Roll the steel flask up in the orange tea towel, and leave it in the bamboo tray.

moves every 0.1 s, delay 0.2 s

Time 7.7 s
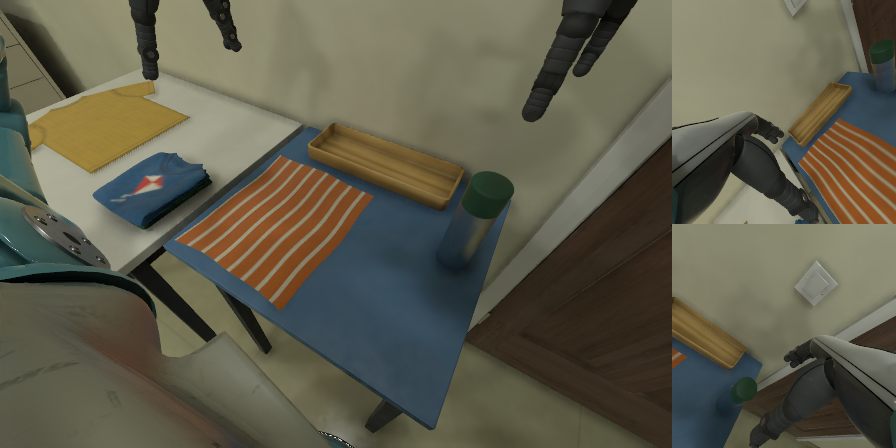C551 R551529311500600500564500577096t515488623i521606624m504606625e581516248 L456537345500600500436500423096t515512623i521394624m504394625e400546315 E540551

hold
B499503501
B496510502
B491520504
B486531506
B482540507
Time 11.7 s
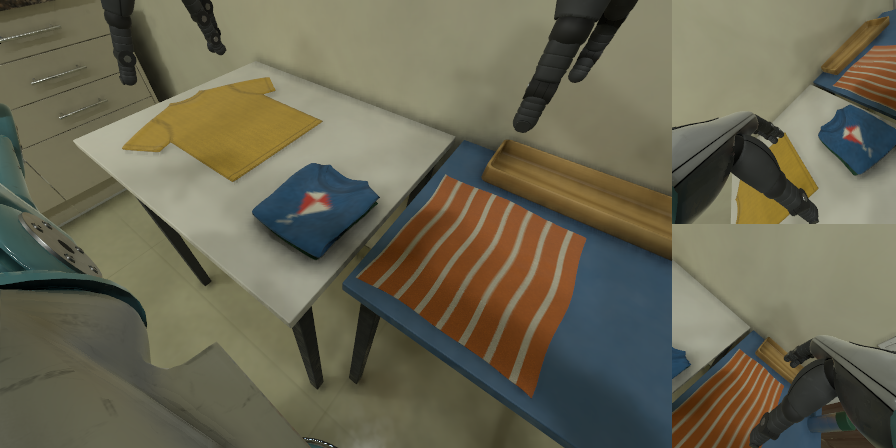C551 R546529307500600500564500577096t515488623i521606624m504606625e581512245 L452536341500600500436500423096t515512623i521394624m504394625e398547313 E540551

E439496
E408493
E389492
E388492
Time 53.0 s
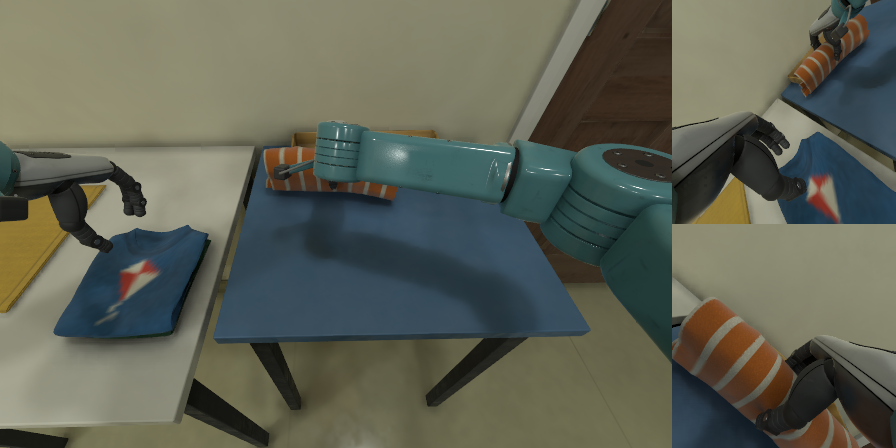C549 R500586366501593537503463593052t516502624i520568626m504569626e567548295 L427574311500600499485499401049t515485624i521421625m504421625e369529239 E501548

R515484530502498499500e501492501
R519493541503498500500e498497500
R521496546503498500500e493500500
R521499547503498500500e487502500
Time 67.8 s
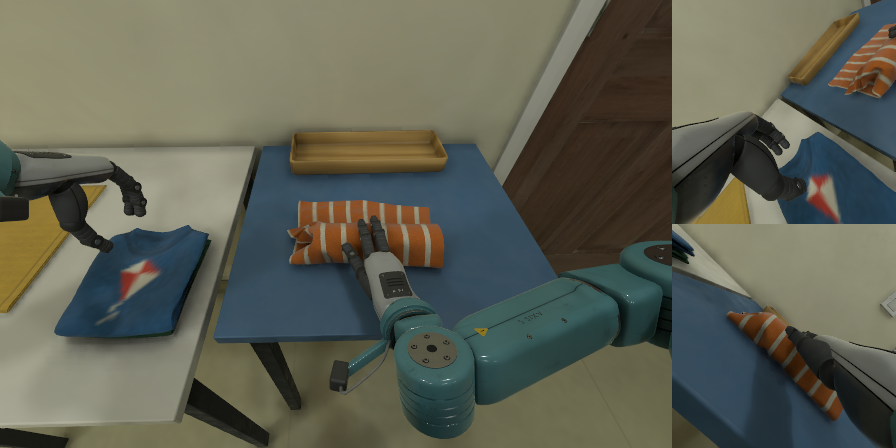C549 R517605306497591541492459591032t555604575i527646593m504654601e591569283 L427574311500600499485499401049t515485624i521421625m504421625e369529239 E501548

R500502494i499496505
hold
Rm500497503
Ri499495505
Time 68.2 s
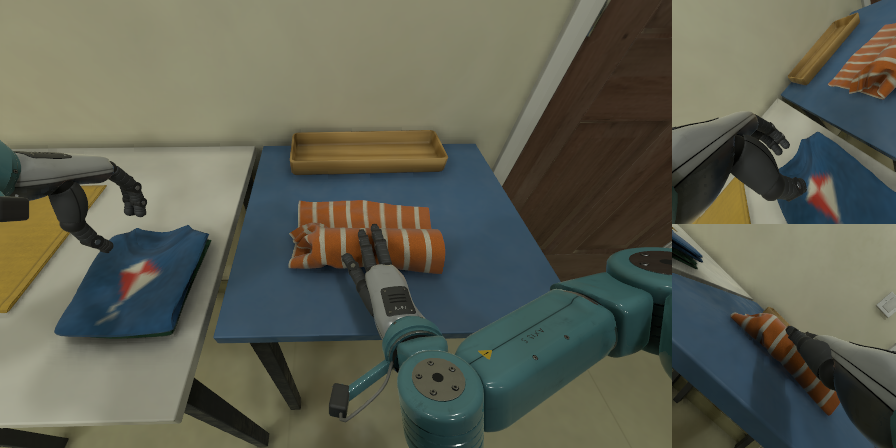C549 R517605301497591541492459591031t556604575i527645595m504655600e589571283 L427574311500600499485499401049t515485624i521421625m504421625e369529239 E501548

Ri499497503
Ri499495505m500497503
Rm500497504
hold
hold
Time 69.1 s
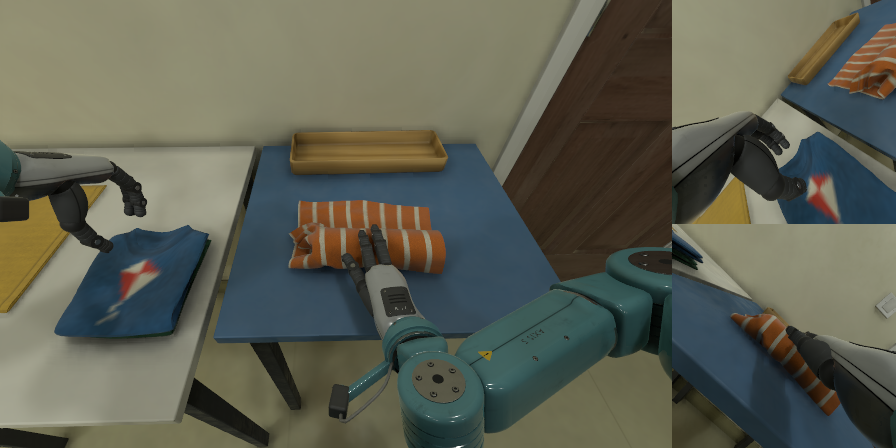C549 R517605301497591541492458591030t555604575i527644596m504654601e589571283 L427574311500600499485499401049t515485624i521421625m504421625e369529239 E501548

Ri500494506
R500503502
R501503506i500495506
R501504512497500500500m501497503
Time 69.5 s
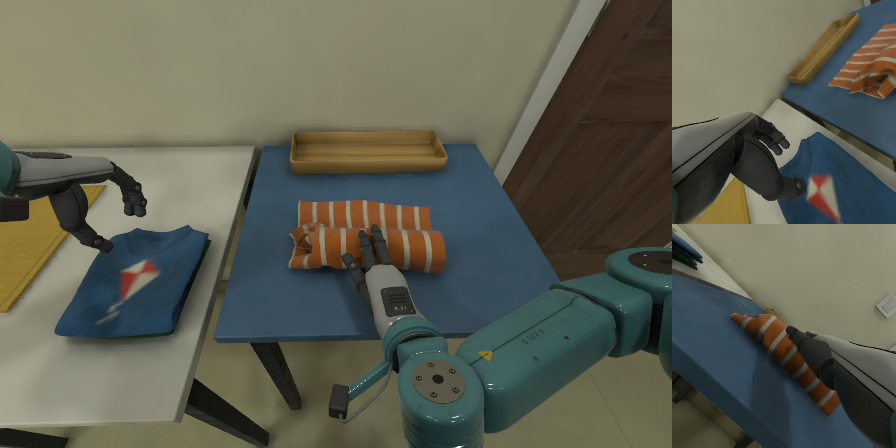C549 R517605301497591542492458591030t555604575i527644596m504654602e589571283 L427574311500600499485499401049t515485624i521421625m504421625e369529239 E501548

R501504520i500495506
R501504526
R501504529
R501504530m499501499
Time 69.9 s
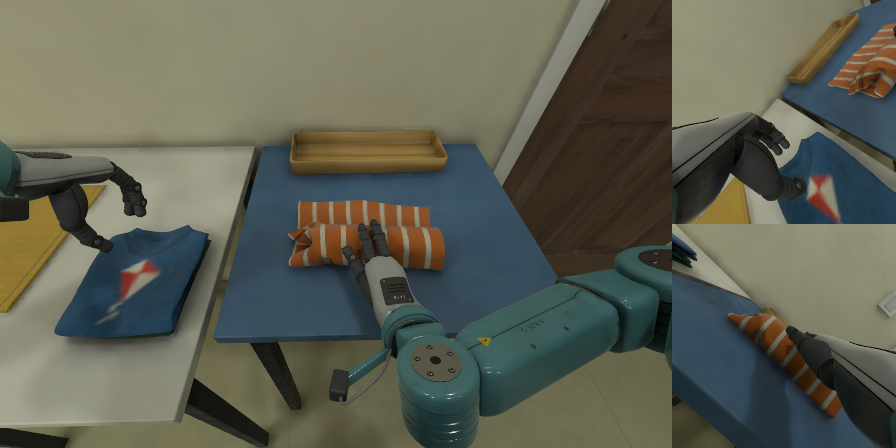C549 R517605306497591541493459591030t555604575i527644596m505652603e591570283 L427574311500600499485499401049t515485624i521421625m504421625e369529239 E501548

R501503531m499503497
R500503531
R501503531
R501504531i500502498
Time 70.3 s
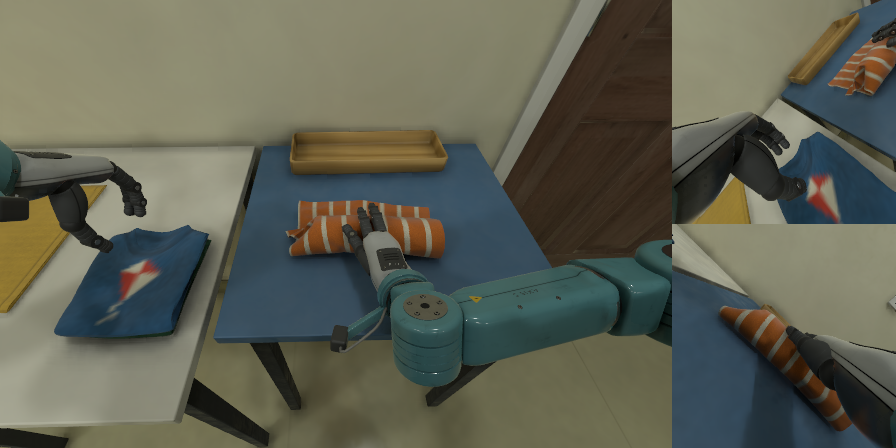C549 R517606318497592540492460591028t555604575i526641600m504652604e593567283 L427574311500600499485499401049t515485624i521421625m504421625e369529239 E501548

R501504531i500504495
R501505531i500504495
R501505531t501498503i500503497
R502505531t501497503
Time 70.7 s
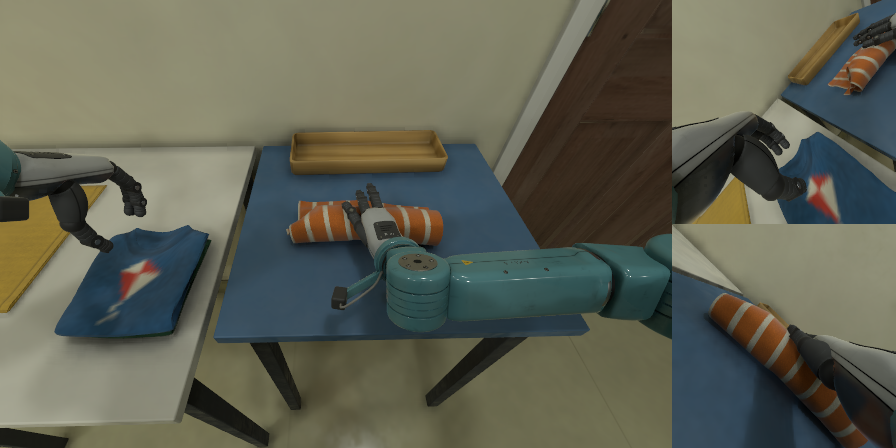C549 R517606331496592540493460591027t555606572i527641600m504653602e594566284 L427574311500600499485499401049t515485624i521421625m504421625e369529239 E501548

R501505531t502497504
R501505530
R501505529
R501505526
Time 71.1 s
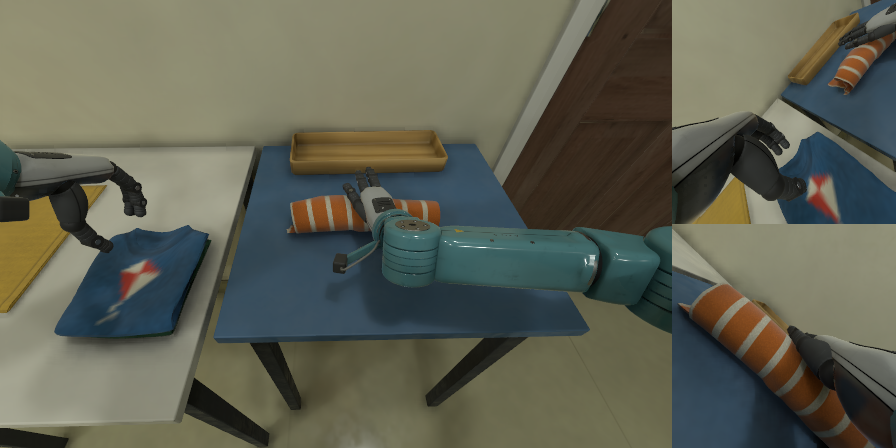C549 R517606344496592540493460591029t554605574i527644597m504653602e592564285 L427574311500600499485499401049t515485624i521421625m504421625e369529239 E501548

R500505519t502499501
R500504512t502499500
Rt501500500
R501504502
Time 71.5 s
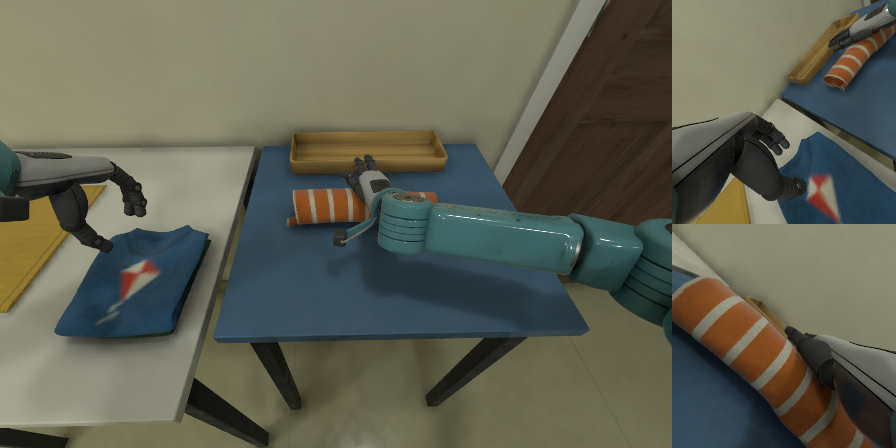C549 R517606354497592539493461592031t556603576i527644597m504653602e589563286 L427574311500600499485499401049t515485624i521421625m504421625e369529239 E501548

Rt501500499
Rt502500499
Rt500500499
Rt499500499
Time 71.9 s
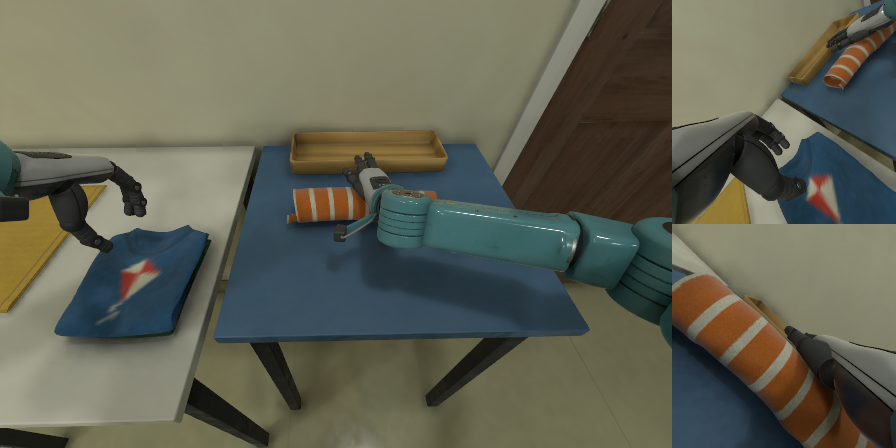C549 R517606355497592539493461592031t557603575i527644597m504653602e589563287 L427574311500600499485499401049t515485624i521421625m504421625e369529239 E501548

Rt500500499
Rt498501499
Rt497502500
R500499498t499500500
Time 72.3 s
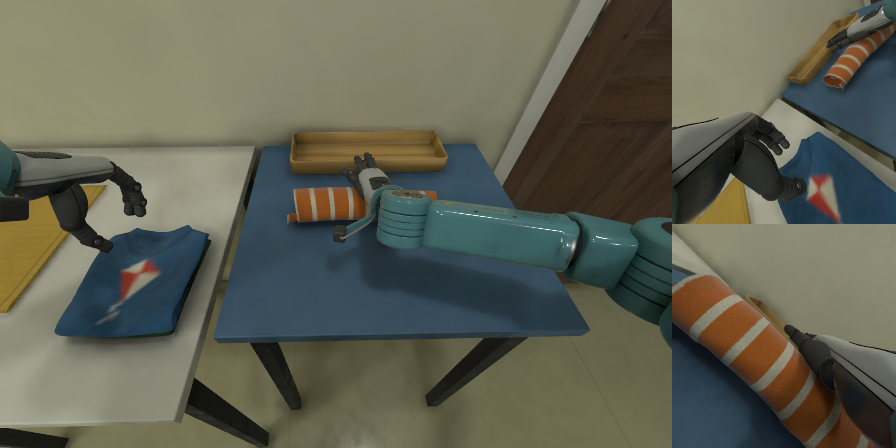C549 R517606355497592539492461592031t558602574i527644597m504653602e589563287 L427574311500600499485499401049t515485624i521421625m504421625e369529239 E501548

R499495495501500499500t500499500
R500490486
R500487475502501500500e508496498
R500491463t499501500e510499496
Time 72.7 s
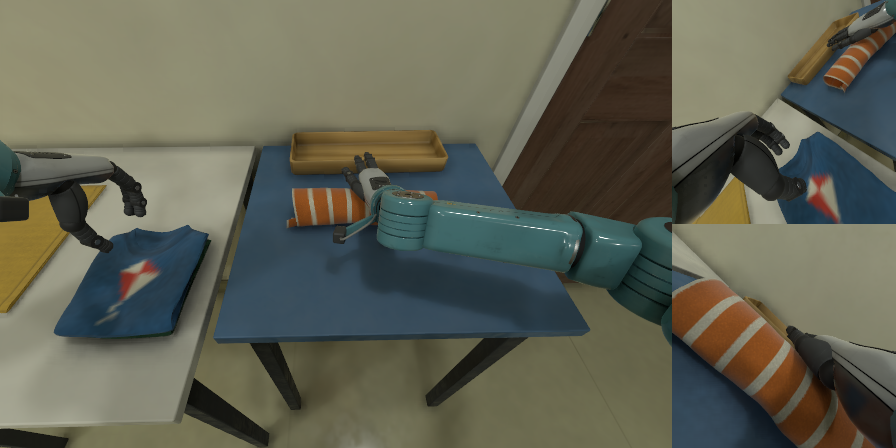C549 R517605353497592540492460591030t555604574i527644597m504653602e589563286 L427574311500600499485499401049t515485624i521421625m504421625e369528239 E501548

R500498456t498501500e509504494
R500506458t499501500
R500510465t501500500
R500512477
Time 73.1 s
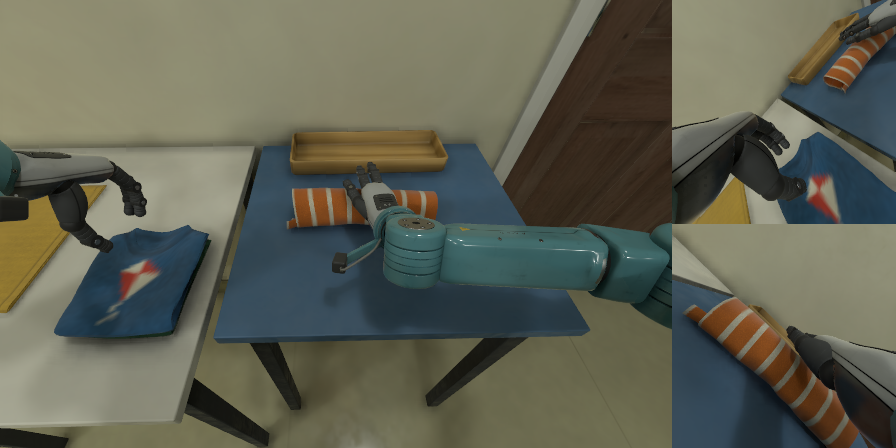C549 R517602338497591541493459591030t554604574i527644597m504653602e593563285 L427574311500600499485499401049t515485624i521421625m504421625e369529239 E501548

R500511488
R500507495
Ri500498501
hold
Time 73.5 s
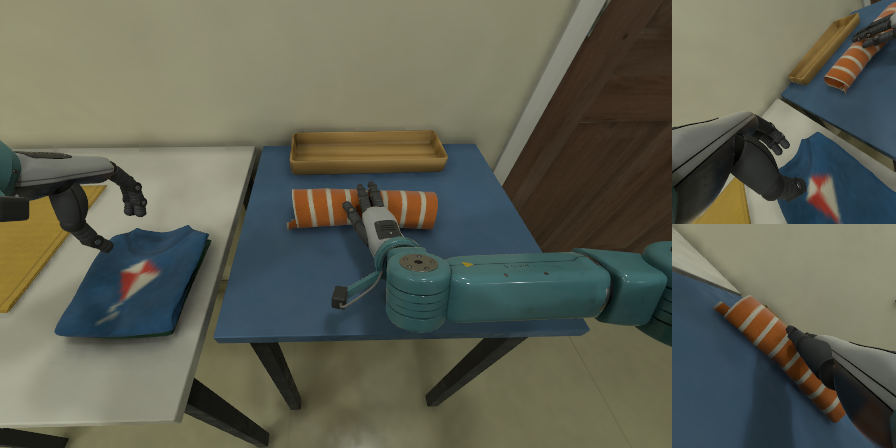C549 R517606329497591542493458591031t556604574i527646594m504654602e594568282 L427574311500600499485499401049t515485624i521421625m504421625e369529239 E501548

Ri500496504
Ri500496505m500499501
Ri500495506
Ri500495506
Ri500495507
Ri499494507
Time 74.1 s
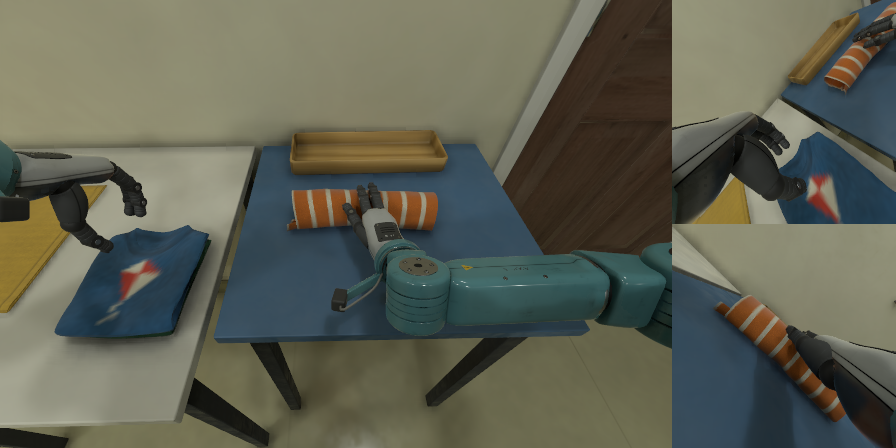C549 R517606329497591542493458590031t556604574i527646594m504653602e594568282 L427574311500600499485499401049t515485624i521421625m504421625e369529239 E501548

Ri499494508
Ri499493508
hold
Ri500492508
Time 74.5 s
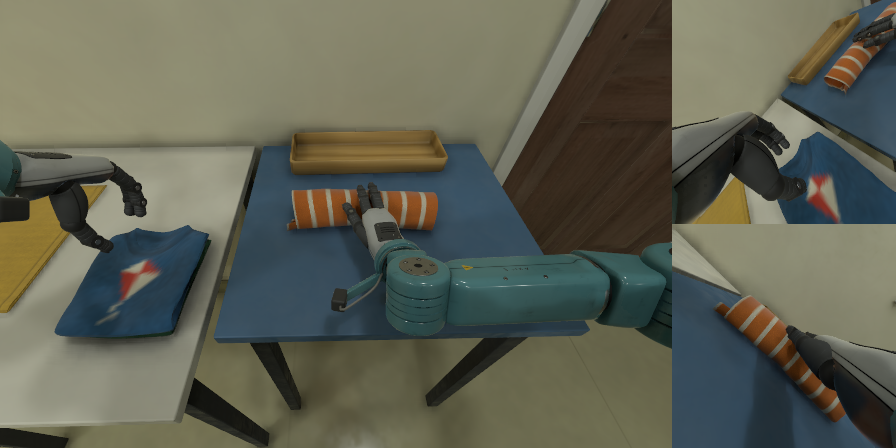C549 R517606329497591542493458590031t556604574i527646595m504653602e594568282 L427574311500600499485499401049t515485624i521421625m504421625e369529239 E501548

hold
R501504502
R501504506497499499500
R501503514496499499500
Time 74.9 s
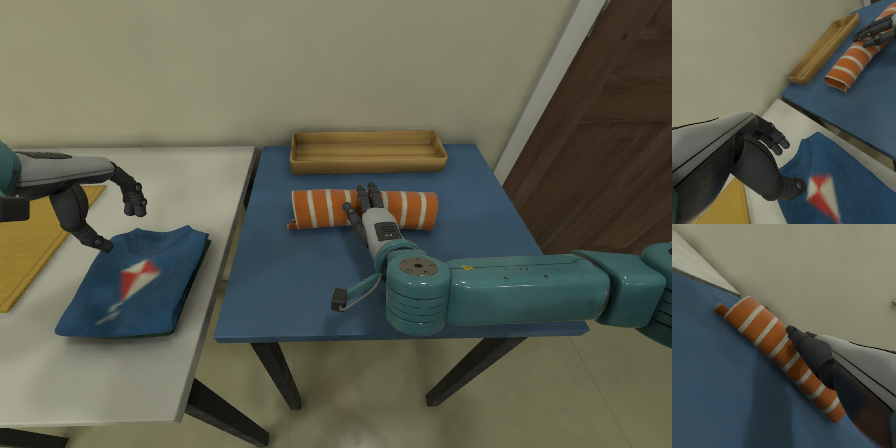C549 R517605329497590543493457590030t556604574i527644596m504653602e594568282 L427574311500600499485499401049t515485624i521421625m504421625e369529239 E501548

R500504522i500493508
R500504528
R500504532
R501504534
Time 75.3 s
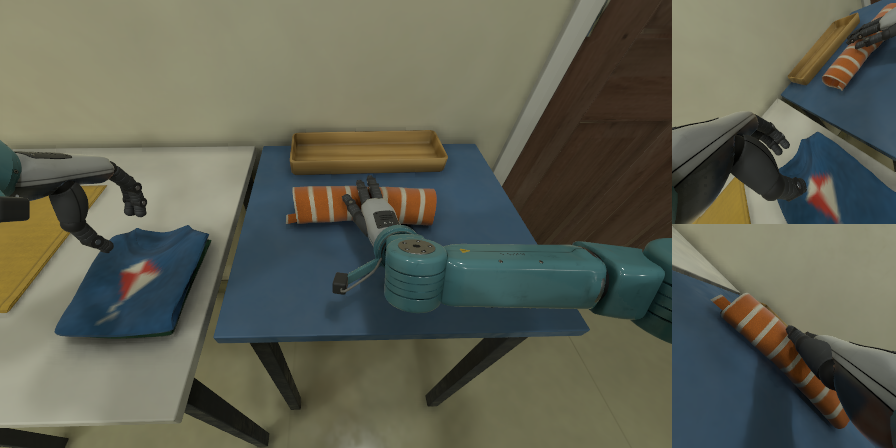C549 R517606336497591541493459591029t556604574i526643598m504653602e594567283 L427574311500600499485499401049t515485624i521421625m504421625e369529239 E501548

R501504534i500497502
R501504534i500501498
R500505534i500505495
R500505534t501498504i500506495
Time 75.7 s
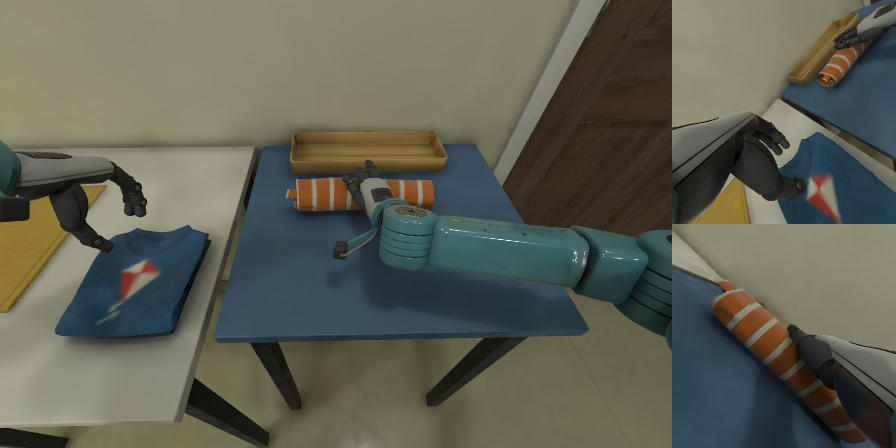C549 R517606350497591540493460591025t555605572i527637603m504653602e591566285 L427574311500600499485499401049t515485624i521421625m504421625e369529239 E501548

R500505534t501497504i500504496
R501505533t501497505
R501506532t499498504
R502505527t495500503i500499500
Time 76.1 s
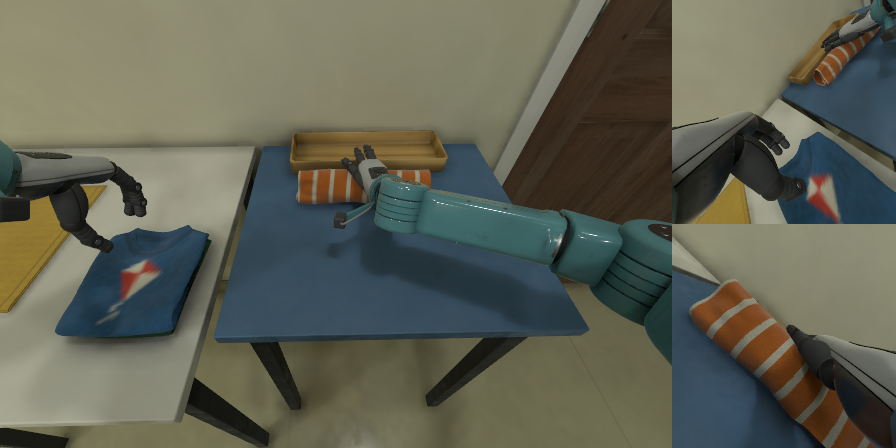C549 R517606364496592540493460591029t557604574i527643598m504653602e586565287 L427574311500600499485499401049t515485624i521421625m504421625e369529239 E501548

R501505520t498499502i500499500
R500505512t502499500i500503496
R500505506t505499499
hold
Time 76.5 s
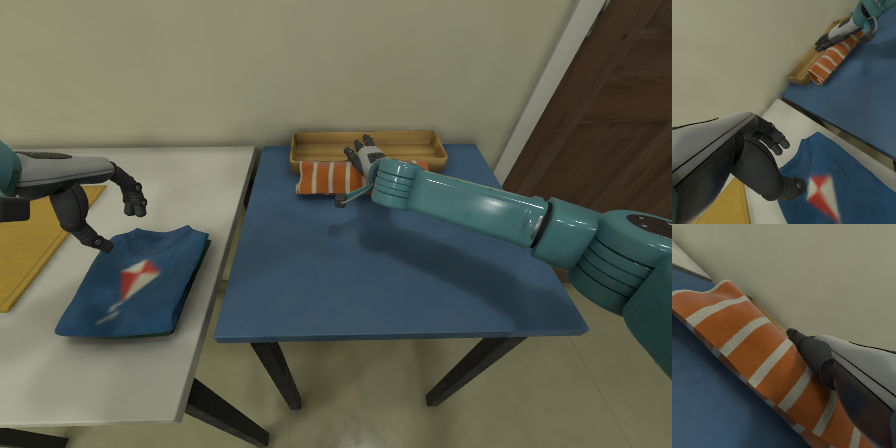C549 R517606374497592539493461592027t552604577i526638603m504653602e580564289 L427574311500600499485499401049t515485624i521421625m504421625e369529239 E501548

Rt503500499
hold
R500504500t501500499
R501499500t499501499
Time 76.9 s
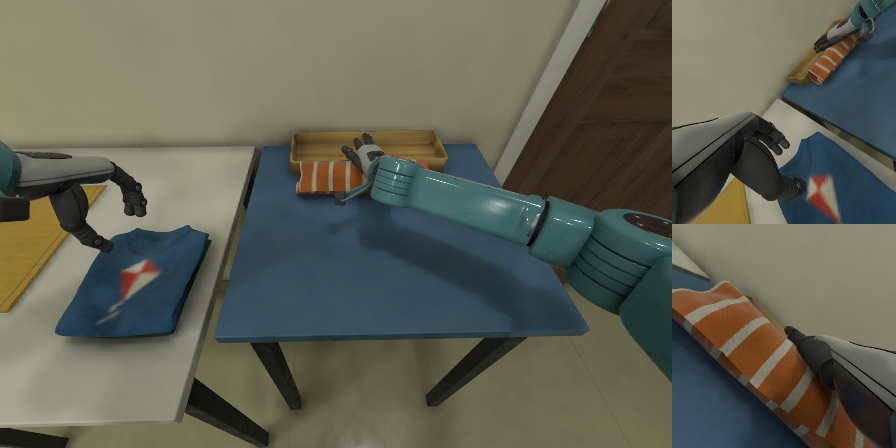C549 R517606375497592539492461592029t557603575i526640601m504653602e580563290 L427574311500600499485499401049t515485624i521421625m504421625e369529239 E501548

R501493500
R500481498501500500500t501500499
R499471493501501500500t499500500e507486503
R499467484502502500500e510485502
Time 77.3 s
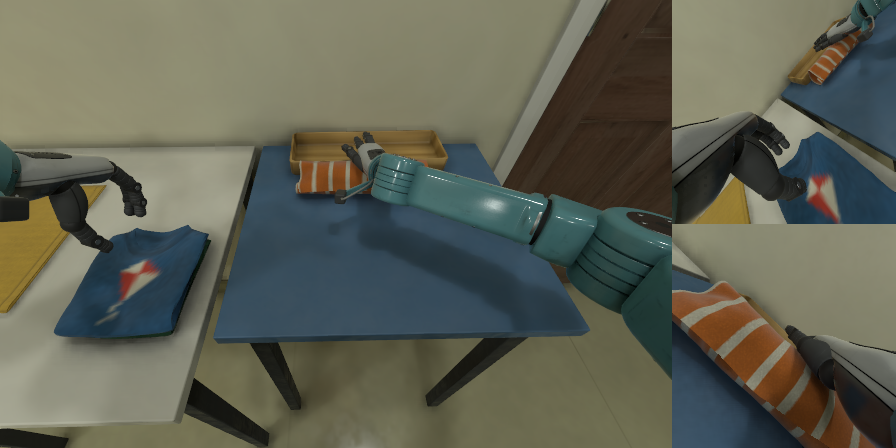C549 R517604374497592539492461592028t557604574i526640601m504653602e580563289 L427574311500600499485499401049t515485624i521421625m504421625e369529239 E501548

R498468476502504500500
R497469470502505500500
R497472469502505500500
R498479475502504500500
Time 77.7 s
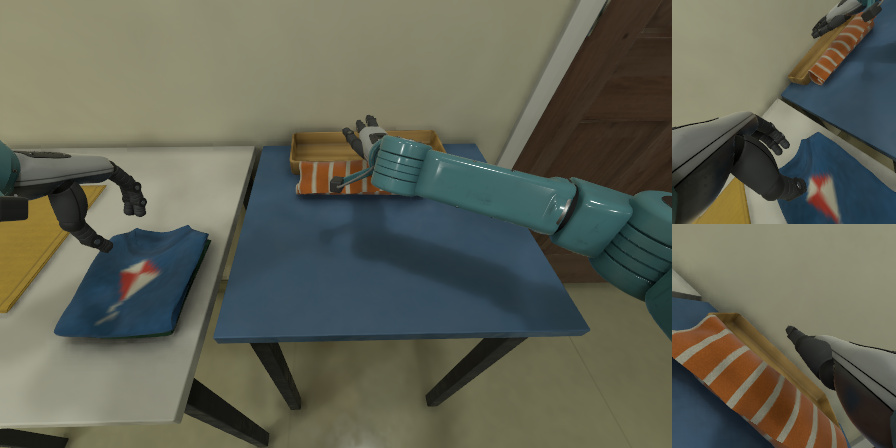C549 R517590367499591542496458591028t556604574i526640601m504653602e584558290 L427574311500600499485499401049t515485624i521421625m504421625e369529239 E501548

R499486484
R499493492
hold
R500500500500501500500
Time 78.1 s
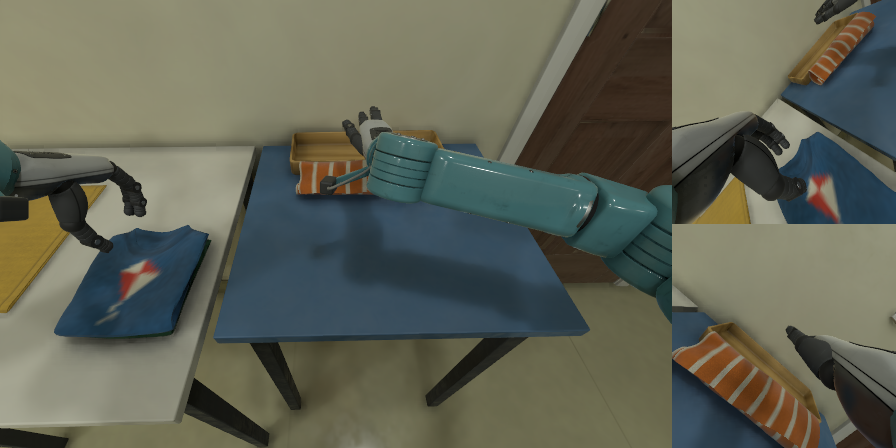C549 R516582358500590544500456590029t556604574i526641601m504653602e586556290 L427574311500600499485499401049t515485624i521421625m504421625e369529239 E501548

R500500500
hold
hold
Rt502499501i500502498
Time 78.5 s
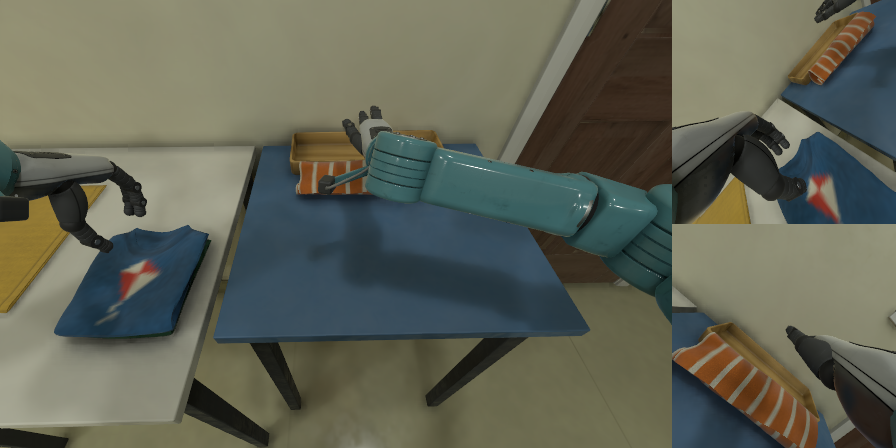C549 R516582357501590544501456590029t556604574i526641601m504653602e586556290 L427574311500600499485499401049t515485624i521421625m504421625e369529239 E501548

Rt517484509i499495505m500495505
Rt522456528i497483515m500484514
Rt504427542i496472520m500471518
Rt462410542i496472518m500462517
Rt441423524i498481510m500472510
Rt455455507m500483504
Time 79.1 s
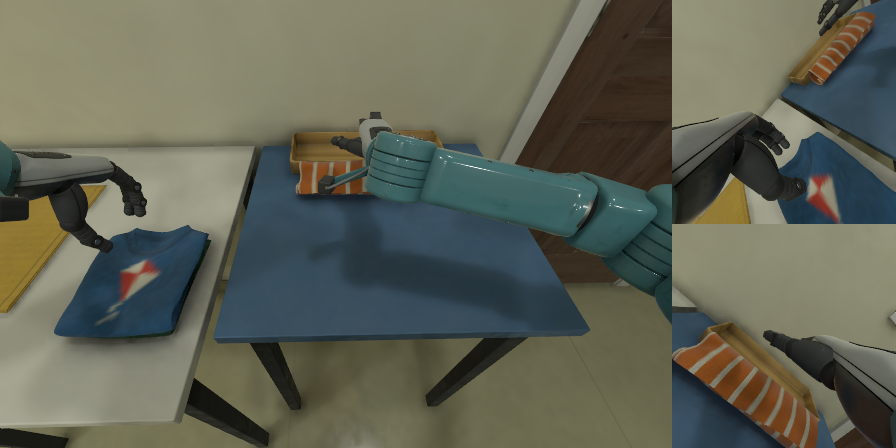C549 R516582357501590544501456590051t577566599i523625614m504637616e585556290 L427574311500600499485499401049t515485624i521421625m504421625e369529239 E501548

Rt479478497m500493501
Rt490491497
R501502502500499500500t493498499i500497501m500496500
R502506507500498500500t495501500i500497501e502498500
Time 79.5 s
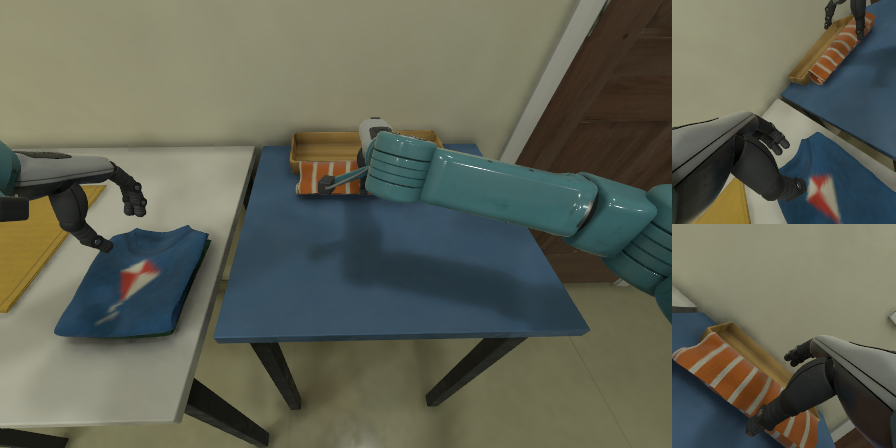C549 R516582357501590544501456590096t522492625i521607624m504608625e585556290 L427574311500600499485499401049t515485624i521421625m504421625e369529239 E501548

R502512512499498500500t498506501i500495501m500495500
R503519516499497500500i500495501m500495500
R502523517t500509502i500495501m500498500
R502524515t500503500i500498500m500498500
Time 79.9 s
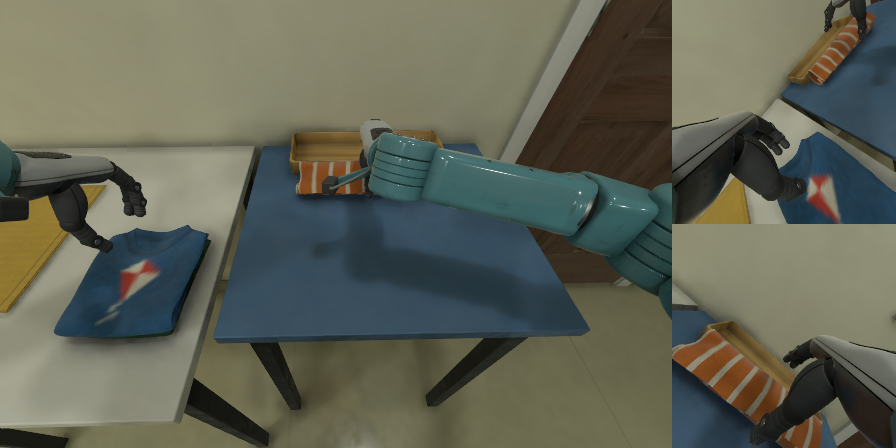C549 R517584360500590544499456590096t515491624i521603625m504603625e586556290 L427574311500600499485499401049t515485624i521421625m504421625e369529239 E501548

R500522511500499500500t500505500i500496500m500495500
R500518508499499500500
R500513505498500500500t500504500i500496500m500495500
R500508502496500500500t500504500i500496500m500495500
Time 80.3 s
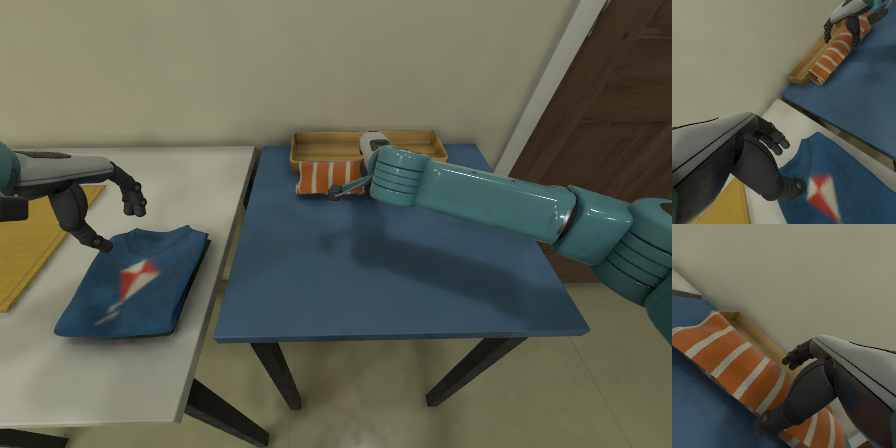C549 R517594366499590543497457590086t515498625i521598626m504599625e584560289 L427574311500600499485499401049t515485624i521421625m504421625e369529239 E501548

R500504500496500500500t500504500m500495500
R500501499497500500500t500504500i500496500m500495500
R500502499498500500500m500496500
R500502500i500495500
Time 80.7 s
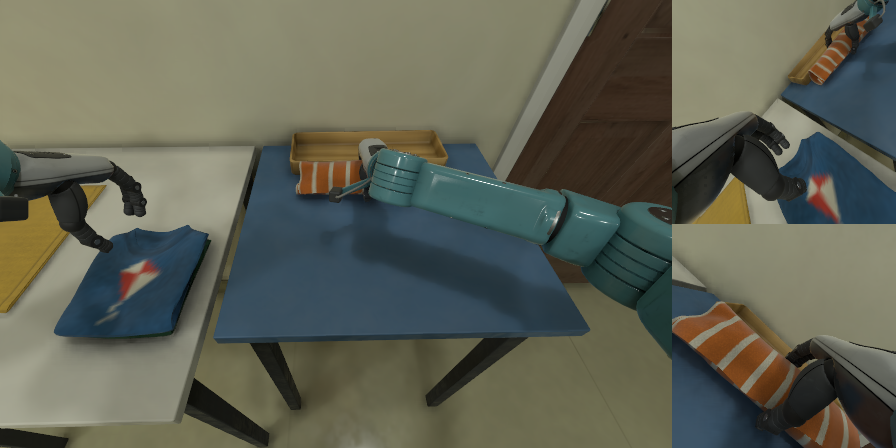C549 R517598367499592539497461592076t515503625i521593626m505592625e583561289 L427574311500600499485499401049t515485624i521421625m504421625e369529239 E501548

R500502500
Rt500506500m500498500
Rt500513500i500490501m500496500
Rt501523498i500483500m500492499
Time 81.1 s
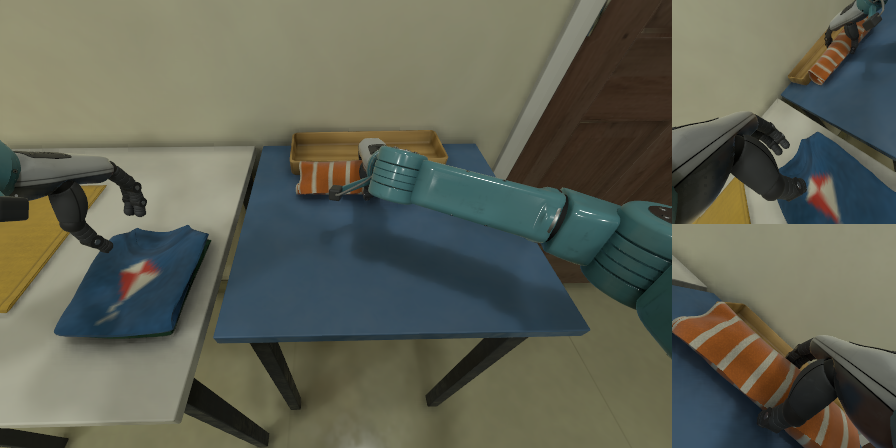C549 R517598367499592538497462592071t516505625i521593625m505589625e583561290 L427574311500600499485499401049t515485624i521421625m504421625e369529239 E501548

Rt502529495i499476499m500488498
Rt502527494i499479498m500486498
Rt501528494i499479498
Rt501528493m500486498
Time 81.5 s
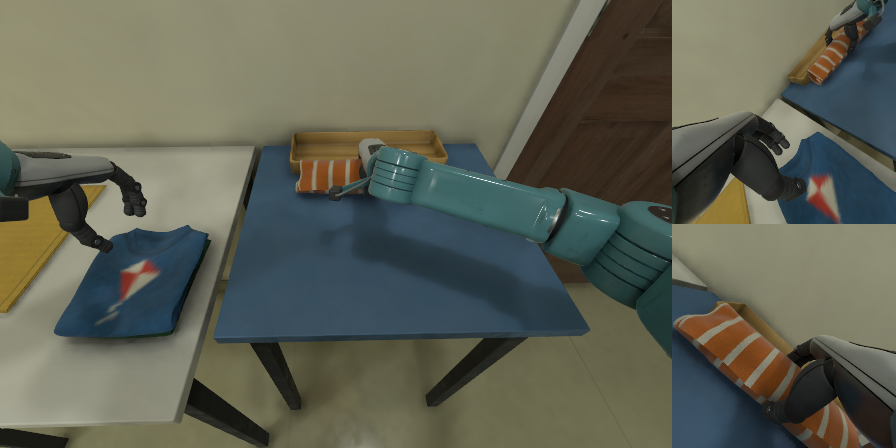C549 R517598367499593538497462593056t516515625i521586625m504586625e583561289 L427574311500600499485499401049t515485624i521421625m504421625e369529239 E501548

Rt502529493i500478498m500485498
Ri500478497
Rt502530493m500485498
R500501500i500478497m500485498
R500496500t502532492m500485498e501494502
R500488500i500478497e501490502
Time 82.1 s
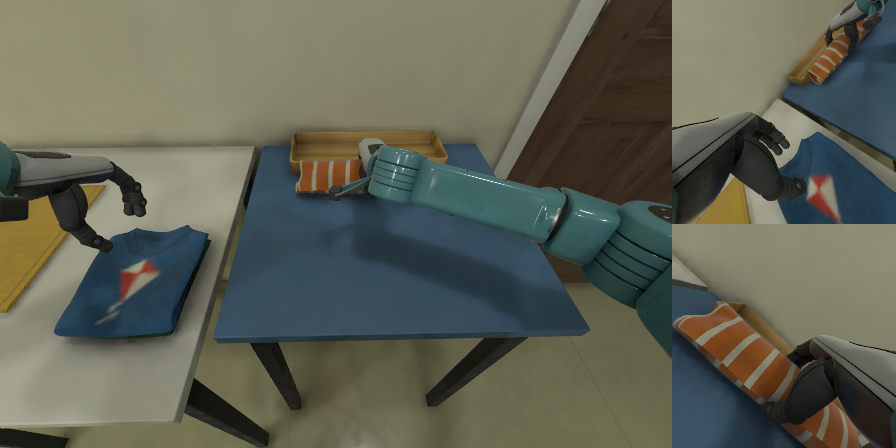C549 R517598367499593538497462593056t516514625i521584625m504584625e583561290 L427574311500600499485499401049t515485624i521421625m504421625e369529239 E501548

R500474500m500485498e502486503
R500461499e502481504
R500458503t502536492i499480497m500486497e500479505
R500461509e497480505
